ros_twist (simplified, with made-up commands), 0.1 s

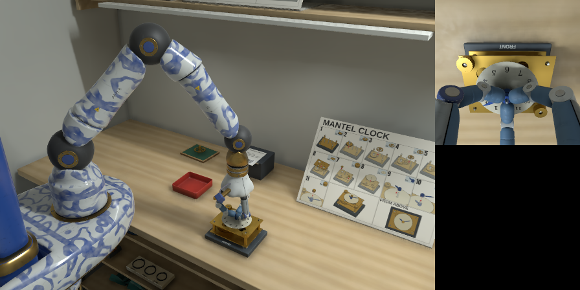R 333 -333 78, 0 -1 -100, 49 87 -1, 7, tips 0 -12 132, 9 6 132, -10 6 131. Base. Camera -446 -791 766, 74 50 -45, 56 -83 0

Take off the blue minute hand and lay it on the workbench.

twist: {linear: {x: 0.008, y: -0.001, z: 0.017}, angular: {x: 0.00, y: 0.00, z: 0.00}}
gripper: {position: 0.000}
thumb: {thumb_x: 0.000, thumb_y: 0.000, thumb_z: 0.000}
index: {index_x: 0.000, index_y: 0.000, index_z: 0.000}
middle: {middle_x: 0.000, middle_y: 0.000, middle_z: 0.000}
cmd_vel: {linear: {x: 0.000, y: 0.000}, angular: {z: 0.00}}
